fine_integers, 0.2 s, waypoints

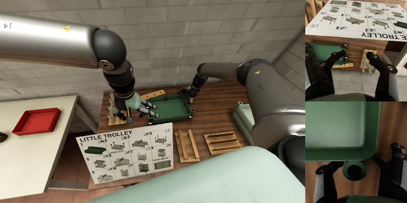R 599 -422 33, 2 24 -97, 100 -6 0, 47, tips 0 -33 144, 23 88 140, 0 32 146, -23 93 137. L 398 -13 320, 0 -2 -100, 12 99 -2, 52, tips 0 36 145, 23 -103 129, 0 -34 146, -23 -101 131. Base. Camera 128 -23 751, 59 -17 -79, -28 -96 0
59922,-42223,3281,-21558,-20319,-2730,4737,0,-3273,14436,2303,8820,13969,0,3234,14623,-2303,9274,13728,39754,-1329,31960,1937,31326,-310,5196,0,3563,14464,2303,-10264,12903,0,-3403,14605,-2303,-10068,13095,0,0,0

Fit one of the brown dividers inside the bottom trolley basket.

59836,-43374,5338,-21561,-20297,-2713,5195,0,-3552,14432,2303,10115,13062,0,3380,14626,-2303,10066,13083,39742,-1358,31951,1938,31319,-322,5214,0,3567,14488,2303,-10270,12896,0,-3405,14609,-2303,-10317,12906,-6,-6,1
